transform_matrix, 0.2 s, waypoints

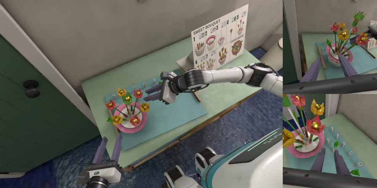R 511 127 129, 42 49 -77, 75 -66 0, 32. L 394 357 144, 76 -48 -44, -33 -87 38, 60. Camera 224 293 765, 43 -20 -88, -46 -89 -2
right matrix: 0.506 0.752 0.422 0.511 0.575 -0.659 0.485 0.127 0.643 -0.003 -0.766 0.129; gripper: 0.032
left matrix: 0.565 -0.329 0.757 0.394 0.138 -0.867 -0.480 0.357 0.813 0.375 -0.445 0.144; gripper: 0.060

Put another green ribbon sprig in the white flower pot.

right matrix: 0.535 0.735 0.418 0.539 0.580 -0.678 0.451 0.129 0.615 0.001 -0.789 0.116
left matrix: 0.514 -0.442 0.735 0.375 0.003 -0.856 -0.517 0.364 0.858 0.268 -0.439 0.134
